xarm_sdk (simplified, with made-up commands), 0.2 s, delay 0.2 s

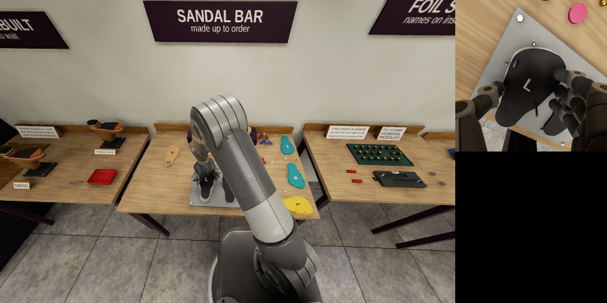R 498 275 899, 1 -1 -100, 48 -88 1, 85, tips 0 -57 176, 30 45 178, 0 51 178, -30 45 178. Base. Camera 18 156 1700, 65 -1 -76, -1 -100 0
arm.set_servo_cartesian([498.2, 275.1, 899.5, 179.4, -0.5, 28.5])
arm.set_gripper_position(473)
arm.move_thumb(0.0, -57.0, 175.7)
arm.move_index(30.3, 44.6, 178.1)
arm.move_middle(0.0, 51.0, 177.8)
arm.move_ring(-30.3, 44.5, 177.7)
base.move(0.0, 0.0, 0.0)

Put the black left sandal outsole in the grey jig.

arm.set_servo_cartesian([497.1, 274.8, 874.7, 179.2, -0.9, 28.9])
arm.set_gripper_position(391)
arm.move_thumb(0.0, -54.4, 175.7)
arm.move_index(30.3, 43.6, 178.0)
arm.move_middle(0.0, 48.2, 177.5)
arm.move_ring(-30.3, 45.0, 177.6)
base.move(0.1, 0.0, 0.0)
